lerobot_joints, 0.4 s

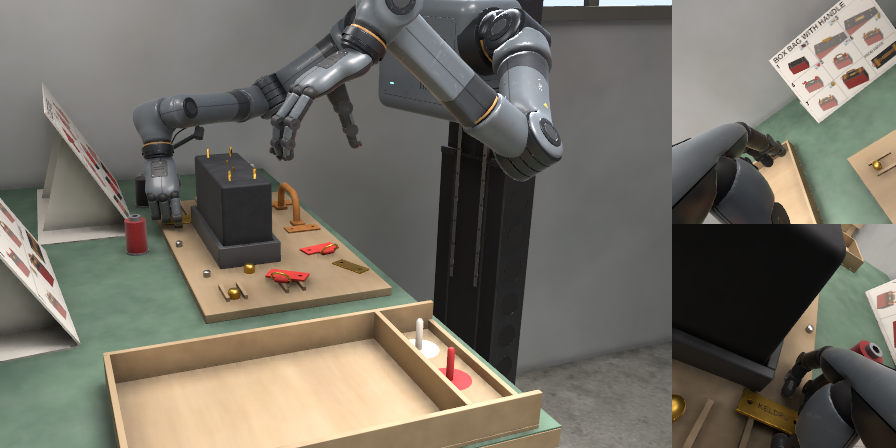R joints 34 41 -31 84 70 -77 -33, 597 -222 20, -17 -14 -98, 46 86 -20, 22, tips 17 20 108, 26 73 109, 6 44 75, -13 40 67. L joints 35 45 0 106 47 -97 14, 616 328 290, 0 0 -100, -99 17 0, 96, tips 17 13 122, 29 -106 123, 6 -107 125, -18 -107 121. Torso joints 694. Base. Camera 1210 1171 519, -57 -76 -32, -80 59 1
{"right_j1.pos": 34.4, "right_j2.pos": 41.2, "right_j3.pos": -30.6, "right_j4.pos": 83.9, "right_j5.pos": 69.5, "right_j6.pos": -76.8, "right_j7.pos": -32.9, "right_grip.pos": 23, "right_thumb_x.pos": 17.0, "right_thumb_y.pos": 20.0, "right_thumb_z.pos": 107.5, "right_index_x.pos": 26.3, "right_index_y.pos": 72.7, "right_index_z.pos": 108.8, "right_middle_x.pos": 5.6, "right_middle_y.pos": 43.8, "right_middle_z.pos": 74.6, "right_ring_x.pos": -13.1, "right_ring_y.pos": 40.2, "right_ring_z.pos": 66.8, "left_j1.pos": 35.0, "left_j2.pos": 44.6, "left_j3.pos": 0.0, "left_j4.pos": 106.2, "left_j5.pos": 47.5, "left_j6.pos": -97.3, "left_j7.pos": 13.7, "left_grip.pos": 100, "left_thumb_x.pos": 16.8, "left_thumb_y.pos": 12.6, "left_thumb_z.pos": 122.0, "left_index_x.pos": 29.1, "left_index_y.pos": -106.0, "left_index_z.pos": 123.5, "left_middle_x.pos": 5.6, "left_middle_y.pos": -106.9, "left_middle_z.pos": 124.6, "left_ring_x.pos": -18.0, "left_ring_y.pos": -107.0, "left_ring_z.pos": 121.0, "t1.pos": 694.0, "forward.pos": 0.0, "left.pos": 0.0, "turn_left.pos": 0.0}

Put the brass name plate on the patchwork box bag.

{"right_j1.pos": 34.4, "right_j2.pos": 41.2, "right_j3.pos": -30.7, "right_j4.pos": 83.9, "right_j5.pos": 69.5, "right_j6.pos": -76.8, "right_j7.pos": -32.8, "right_grip.pos": 15, "right_thumb_x.pos": 17.0, "right_thumb_y.pos": 25.0, "right_thumb_z.pos": 107.5, "right_index_x.pos": 25.3, "right_index_y.pos": 67.7, "right_index_z.pos": 108.8, "right_middle_x.pos": 5.6, "right_middle_y.pos": 43.8, "right_middle_z.pos": 75.0, "right_ring_x.pos": -13.1, "right_ring_y.pos": 40.2, "right_ring_z.pos": 66.6, "left_j1.pos": 35.0, "left_j2.pos": 44.6, "left_j3.pos": 0.0, "left_j4.pos": 106.2, "left_j5.pos": 47.5, "left_j6.pos": -97.3, "left_j7.pos": 13.7, "left_grip.pos": 100, "left_thumb_x.pos": 16.8, "left_thumb_y.pos": 12.6, "left_thumb_z.pos": 122.0, "left_index_x.pos": 29.1, "left_index_y.pos": -105.9, "left_index_z.pos": 123.5, "left_middle_x.pos": 5.6, "left_middle_y.pos": -106.9, "left_middle_z.pos": 124.6, "left_ring_x.pos": -18.0, "left_ring_y.pos": -107.0, "left_ring_z.pos": 121.0, "t1.pos": 694.0, "forward.pos": 0.0, "left.pos": 0.0, "turn_left.pos": 0.0}
